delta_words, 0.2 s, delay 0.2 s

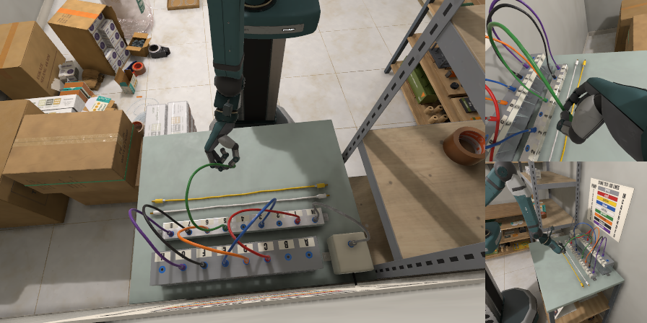R -54 683 310, 46 52 -72, -85 51 -17, 0, tips 17 37 106, 20 53 108, 7 45 62. Base. Camera 827, -3 90 44, 100 3 0

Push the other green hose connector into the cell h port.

R left 70 up 12 near 64 tipnear 17 ccw 1 tipleft 15 open 1t502513493i502488493m500500500 B500500500
